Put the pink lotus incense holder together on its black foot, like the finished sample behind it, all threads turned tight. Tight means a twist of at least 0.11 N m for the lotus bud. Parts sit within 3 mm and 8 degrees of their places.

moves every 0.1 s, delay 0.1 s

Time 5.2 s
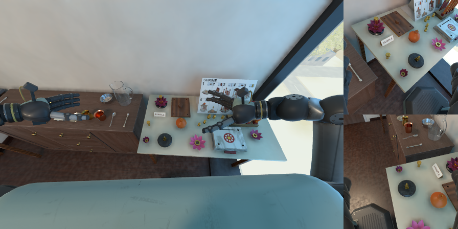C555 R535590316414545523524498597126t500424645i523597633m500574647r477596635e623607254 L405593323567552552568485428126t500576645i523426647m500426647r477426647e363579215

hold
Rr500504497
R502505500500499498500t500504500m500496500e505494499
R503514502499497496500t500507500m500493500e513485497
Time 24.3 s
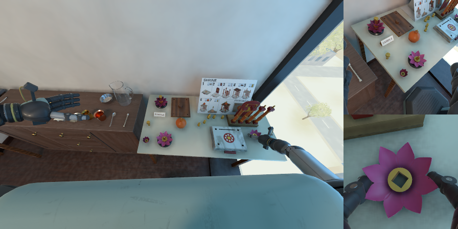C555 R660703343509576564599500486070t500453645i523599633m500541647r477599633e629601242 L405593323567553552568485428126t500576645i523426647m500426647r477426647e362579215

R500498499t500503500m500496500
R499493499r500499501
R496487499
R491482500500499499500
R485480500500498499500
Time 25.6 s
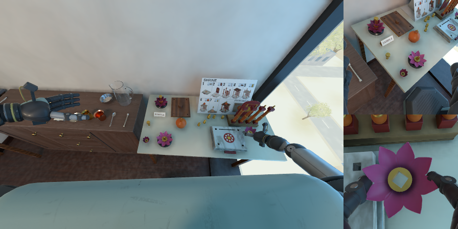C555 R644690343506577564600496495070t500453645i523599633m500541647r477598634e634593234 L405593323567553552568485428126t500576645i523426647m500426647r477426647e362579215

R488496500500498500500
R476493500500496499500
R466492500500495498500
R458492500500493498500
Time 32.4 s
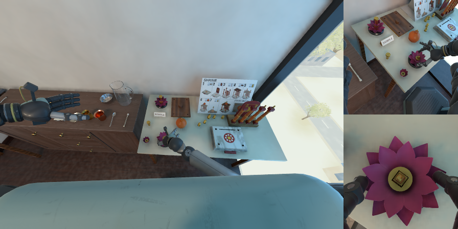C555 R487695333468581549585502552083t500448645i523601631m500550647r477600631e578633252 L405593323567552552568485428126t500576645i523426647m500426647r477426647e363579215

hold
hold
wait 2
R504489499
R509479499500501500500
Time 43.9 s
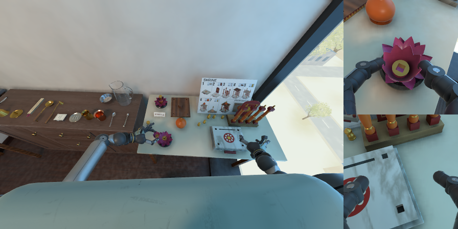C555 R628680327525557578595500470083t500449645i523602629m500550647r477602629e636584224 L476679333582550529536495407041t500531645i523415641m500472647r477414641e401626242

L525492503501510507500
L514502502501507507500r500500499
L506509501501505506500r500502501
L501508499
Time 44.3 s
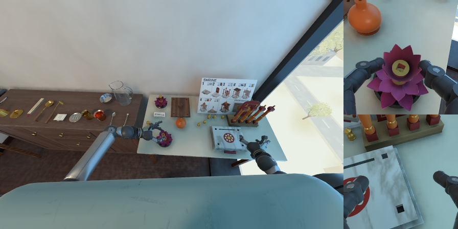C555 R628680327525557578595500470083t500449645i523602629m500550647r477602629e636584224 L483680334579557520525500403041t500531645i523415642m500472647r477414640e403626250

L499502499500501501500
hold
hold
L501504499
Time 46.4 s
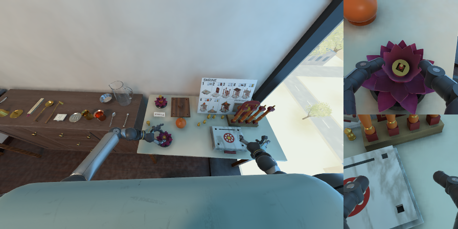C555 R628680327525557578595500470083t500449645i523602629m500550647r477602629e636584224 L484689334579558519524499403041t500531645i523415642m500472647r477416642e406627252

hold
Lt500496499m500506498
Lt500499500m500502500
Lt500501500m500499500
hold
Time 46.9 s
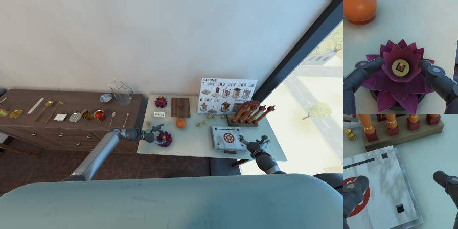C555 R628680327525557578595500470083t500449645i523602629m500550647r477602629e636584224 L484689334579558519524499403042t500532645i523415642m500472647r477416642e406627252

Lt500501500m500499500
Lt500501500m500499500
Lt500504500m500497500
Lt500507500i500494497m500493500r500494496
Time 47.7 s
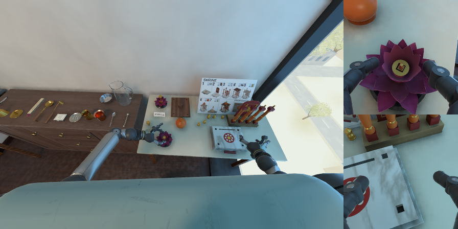C555 R628680327525557578595500470083t500449645i523602629m500550647r477602629e636584224 L484689334579558519524499403056t500538645i523404635m500464647r477403634e406627252

Lr500496497
Li500497497
Li500498498r500496496
hold
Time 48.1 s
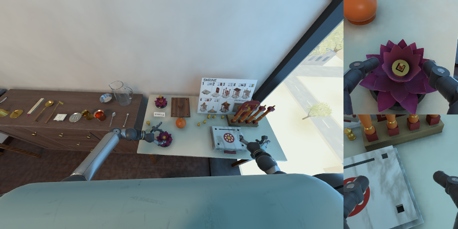C555 R628680327525557578595500470083t500449645i523602629m500550647r477602629e636584224 L484689334579558519524499403056t500538645i523400631m500464647r477400632e406627252

Li500496496
hold
hold
L499490499499501500500t500496500i500498498m500504500
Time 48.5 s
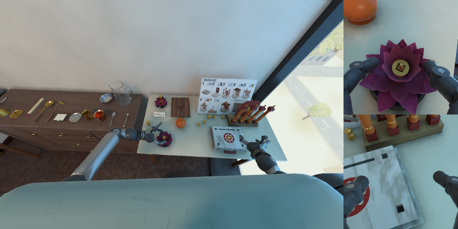C555 R628680327525557578595500470083t500449645i523602629m500550647r477602629e636584224 L484689334579558519524499403056t500538645i523400631m500464647r477398629e406627252

L499481500499503502500t500495500m500505500
L498478502499509505500t500495500m500505500
L498479502499515508500t500495500m500504500
L496476504500520511500t500496499i500498498m500506499r500501501e494479549
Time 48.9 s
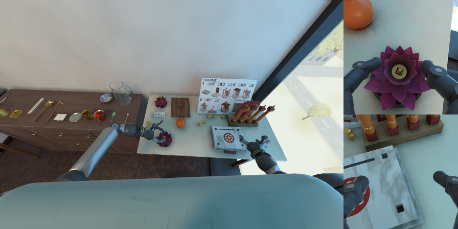C555 R628680327525557578595500470083t500449645i523602629m500550647r477602629e637584224 L484681335577563509512499401047t500533645i523400632m500469647r477398629e404624261

L494474505500523512500t500498500i500497497m500502500r500499500e492469558
L490473507501525513500t500499500i500497498e491459563
L485475509502525514500t500499500m500499500e494453563
L481480511503525514500i500496496r500501501e500450558
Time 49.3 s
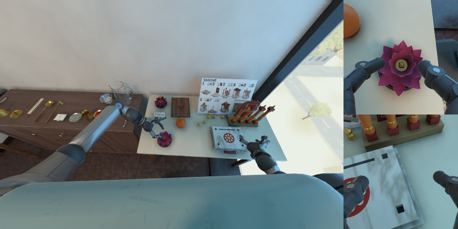C555 R628680327525557578595500470083t500449645i523602629m500550647r477602629e636584223 L480671337562577485477500403042t500531645i523399631m500471647r477398629e400608285

L477486513504525513500i500498498r500499499e505449552
L474493515506525513500r500499499e509451545
L473498516507525512500e513457536
L473500518508525511500e516460531
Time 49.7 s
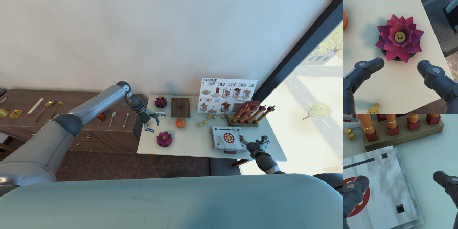C555 R628680326525557578595500470083t500449645i523602629m500550647r477602629e636584223 L469668343538588473443500418042t500531645i523397629m500471647r477398630e402588304

L474501520509524511500e517461527
L476502523511524510500e517463523
L478503525511525509500e520465520
L480505528512524508500e521471517
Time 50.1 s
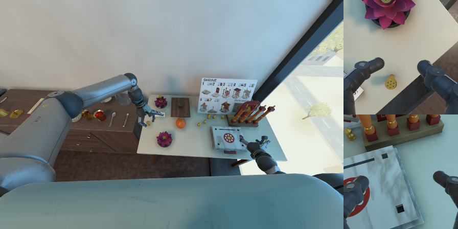C555 R628680326525557578595500470083t500449645i523602629m500550647r477602629e636584223 L459670353516596477417500444042t500531645i523397629m500471647r477399630e409572314

L482507530512523506500e519481512
L485512525511521505500
L490518519510518504500
L493521512509515503500
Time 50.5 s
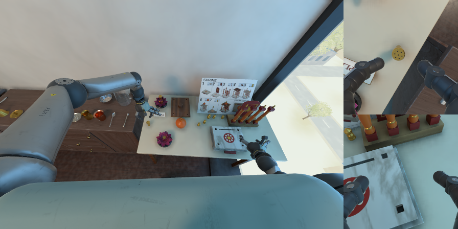C555 R628680326525557578595500470083t500449645i523602629m500550647r477602629e636584223 L452675365503599490404500473042t500531645i523397629m500471647r477399630e415567317

L496521506508513501500
L498518502507510501500
L498514499505507501500
L499508498503504500500
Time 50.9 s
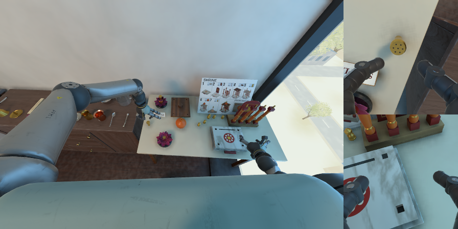C555 R628680326525557578595500470083t500449645i523602629m500550647r477602629e637584223 L451683367500600499401500488042t500531645i523397629m500471647r477399630e416571316

hold
hold
hold
L502507499
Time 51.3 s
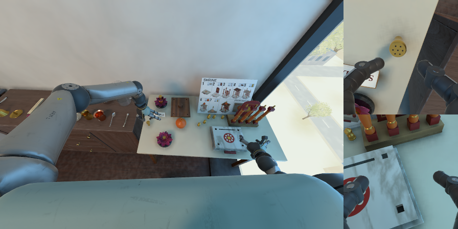C555 R628680326525557578595500470083t500449645i523602629m500550647r477602629e636584223 L451684367500600500401500489042t500531645i523397629m500471647r477399630e415571316

L504516499500501500500
L503521498
L501520500
L499517499
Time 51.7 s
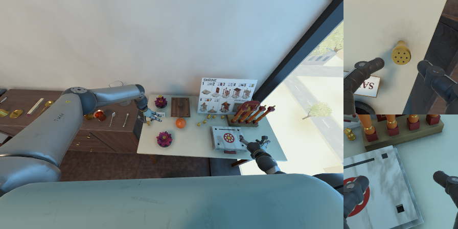C555 R628680326525557578595500470083t500449645i523602629m500550647r477602629e636584223 L453692367500600499400500490042t500531645i523397629m500471647r477399630e420577316

L499512499
L499507498
hold
hold
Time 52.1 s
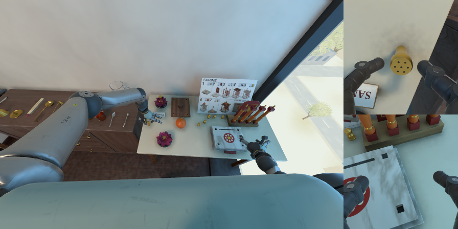C555 R628680326525557578595500470083t500449645i523602629m500550647r477602629e636584223 L453696367500600500400500490042t500531645i523397629m500471647r477399630e422579315

hold
Lt500497500m500504500
Lt500495500m500505500
Lm500505500
Lt500495500m500505500
Lt500495500m500505500
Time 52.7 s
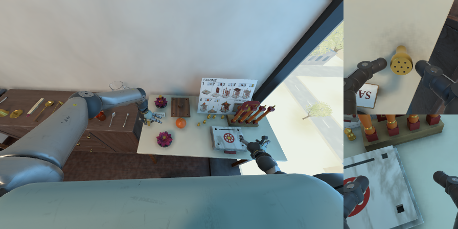C555 R628680326525557578595500470083t500449645i523602629m500550647r477602629e636584223 L453696367500600500400500490034t500527645i523397629m500476647r477399630e422579315

Lt500495500m500505500
Lt500495500m500505500
Lt500501500m500502500
Lt500497499i500501501m500506498r500499499
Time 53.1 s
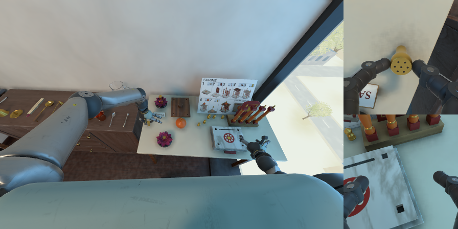C555 R628680326525557578595500470083t500449645i523602629m500550647r477602629e636584223 L453696367500600500400500490026t500523645i523397629m500479647r477399630e422579315

Lt500493498i500506505m500511496r500502502
Lt500490496m500515494r500506505
Lt500490497i500506505r500508506
Lt500490497i500506505m500514495r500508506
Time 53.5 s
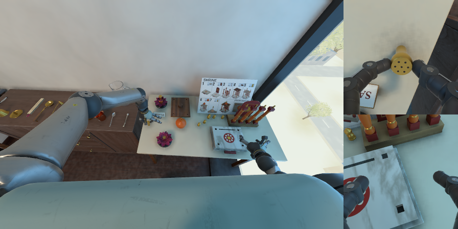C555 R628680326525557578595500470083t500449645i523602629m500550647r477602629e636584223 L453696367500600500400500490024t500522645i523402633m500481646r477402633e422579315

Li500506505r500507505
Li500507505r500507504
Li500507504r500507504
hold
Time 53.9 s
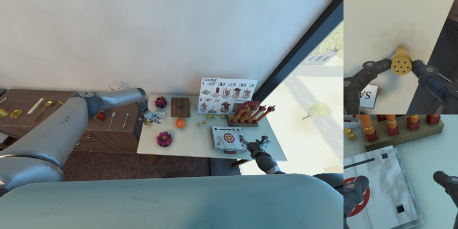C555 R628680326525557578595500470083t500449645i523602629m500550647r477602629e636584223 L453696367500600500400500490023t500522645i523409639m500481646r477412640e422579315

L499495499i500505503r500506503
L499489499i500507504r500506503
L500483498500502501500
L501477497499506502500r500505502
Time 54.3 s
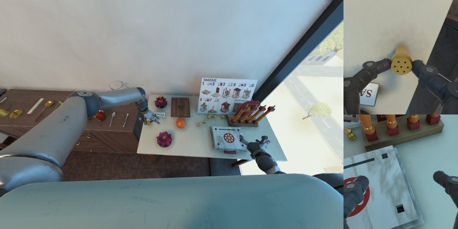C555 R628680326525557578595500470083t500449645i523602629m500550647r477602629e636584223 L453693367500600500400500490023t500522645i523416643m500481646r477418643e420577316

L504471496497510504500
L506467493496514506500i500502501e511476509
L512467487495517506500e513476509
L519468481494520507500e517477507
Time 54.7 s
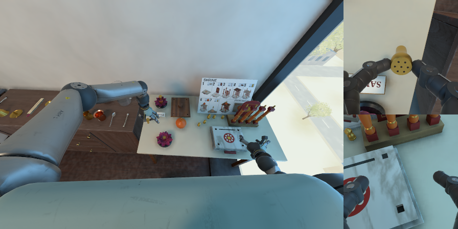C555 R628680326525557578595500470083t500449645i523602629m500550647r477602629e636584223 L455681364493600496401493508023t500522645i523420644m500481646r477422645e422567319

L526474472494521506500e520481507
L533482465494522505500
L535489462495522502500
L534492463497519499500
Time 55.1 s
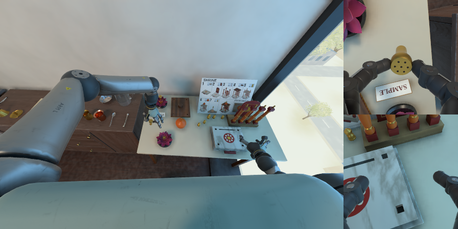C555 R628680326525557578595500470083t500449645i523602629m500550647r477602629e636584223 L467672352483598492409488540023t500522645i523420645m500481646r477422645e429561321

L532492466499514496500
L529492469501510493500
L524496475502507491500
L519502479503505491500
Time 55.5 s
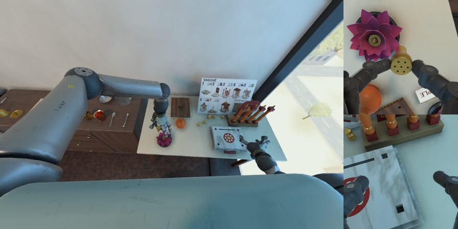C555 R628680326525557578595500470083t500449645i523602629m500550647r477602629e636584223 L481669339489599495419494558023t500522645i523420645m500481646r477422645e428560321

L512508485503504493500
L506511491503503494500
L502510495502491495500
L500504498501472497500e493510497
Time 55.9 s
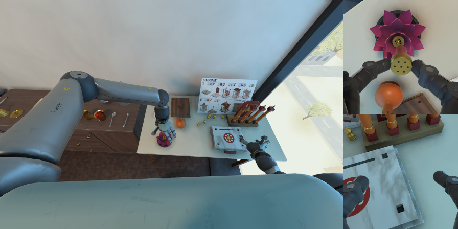C555 R628680326525557578595500470083t500449645i523602629m500550647r477602629e636584223 L486672334498600500421498562023t500522645i523420645m500481646r477422645e425563320

L499500499500469499500e497507498
L499499499500484500500
L499499499500496500500
hold
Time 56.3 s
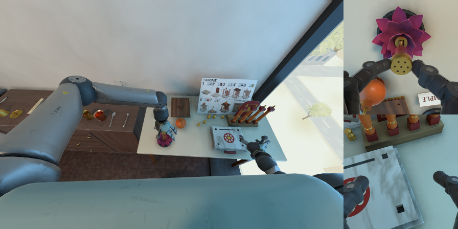C555 R628680326525557578595500470083t500449645i523602629m500550647r477602629e636584223 L486673334500600500405500532023t500522645i523420645m500481646r477422645e423566319

hold
L499504499
L499509498501500500500
L499510498
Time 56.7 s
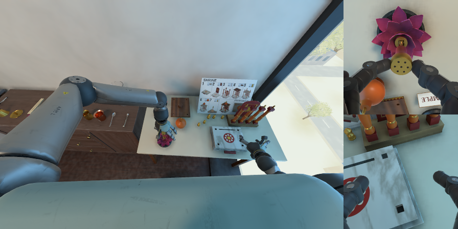C555 R628680326525557578595500470083t500449645i523602629m500550647r477602629e636584223 L486675334500600500405500532023t500522645i523420645m500481646r477422645e423568319

L499508498
L500506499
L499505499
L499504499
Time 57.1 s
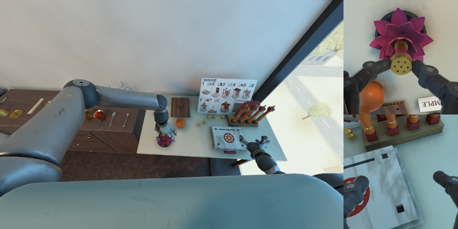C555 R628680326525557578595500470083t500449645i523602629m500550647r477602629e636584223 L486678333500600501405500532023t500522645i523420645m500481646r477422645e424570319

L499503499
L499503499
L499502499
L499501499
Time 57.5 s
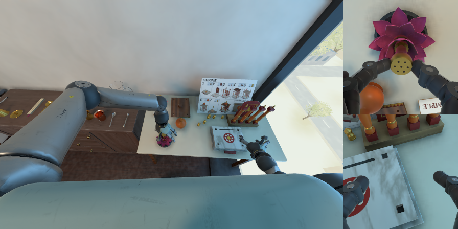C555 R628680326525557578595500470083t500449645i523602629m500550647r477602629e636584223 L486680333500600501405500532024t500522645i523420645m500481646r477422645e424571319

hold
hold
L499501499500524500500t500485495i500500499m500522492r500498499
L499501499500548501500t500479492m500529487e510486505
L499501499500557501500i500501500m500530486r500499500
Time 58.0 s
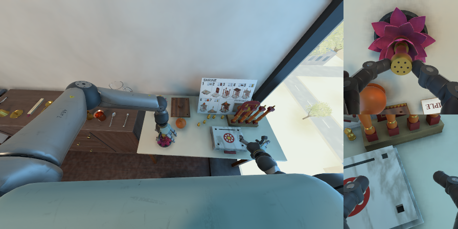C555 R628680326525557578595500470083t500449645i523602629m500550647r477602629e636584223 L486681334500600501416500554023t500522644i523421645m500481646r477422645e426568320

L499501499500558501500r500501501
L499501499500559500500i500501501e513483505
L499501500500558500500m500531486
L498501500500558501500
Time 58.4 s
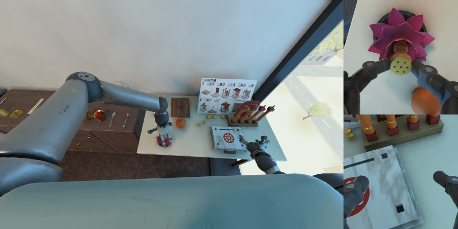C555 R628681327525557578595500470083t500449645i523602629m500550647r477602629e636584223 L486681333500600500486500599022t500521644i523421645m500481646r477422645e430561322

L498501500501559501500e509491502
L498501501501559501500e501501500
L499501501500558500500e501503500
L499501501500558500500e502500500
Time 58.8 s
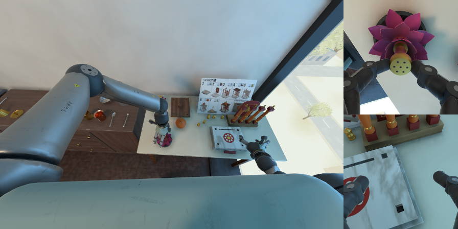C555 R628680327525557578595500470083t500449645i523602629m500550647r477602629e636584224 L486681333500600500567500574022t500520644i523422645m500481646r477422645e432558323

L499501502501558500500e502501500
L499501502501559501500e502502500
L500501502501558501500e502500500
L500501501500558500500e502500500
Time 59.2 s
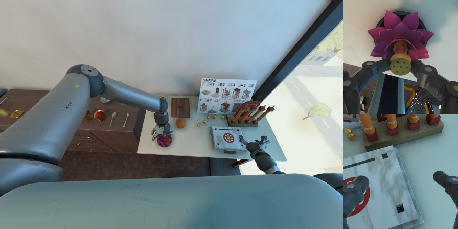C555 R628680327525557578595500470083t500449645i523602629m500550647r477602629e636584224 L486681333499600500600501497022t500520644i523422645m500481646r477422645e433558323

L500501501500558500500e501501500
L500501501500558500500
L501501501501554500500
L501501501501535500500
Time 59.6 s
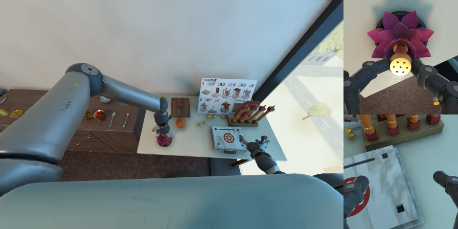C555 R628680327525557578595500470083t500449645i523602629m500550647r477602629e636584224 L486681333500600500563500423022t500521644i523422645m500481646r477422645e435555323

L501501500500513500500
hold
L501501500
Lt500485494m500524490
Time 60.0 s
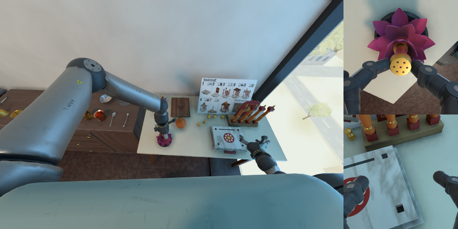C555 R628680327525557578595500470083t500449645i523602629m500550647r477602629e636584224 L486681333499600500546501411022t500520644i523422645m500481646r477422645e436554323

Lt500495498m500509497
Lt500501500m500500501
Lm500499500
hold
Lt500501500m500500499
Lt500503500m500498500
